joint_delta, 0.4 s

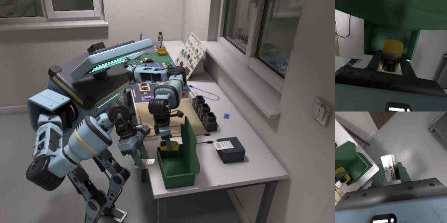R joints 114 52 -50 108 78 -106 39, 549 -288 1055, 42 6 -90, 17 -99 2, 35. L joints 130 8 -91 92 88 -96 118, 504 -7 927, 18 13 -98, 58 -82 0, 50. Torso joints 347. Base. Camera 972 -936 1746, -39 76 -53, 89 46 1

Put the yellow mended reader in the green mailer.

R500500500501500500500497 L453430452375424534487492 B500500500
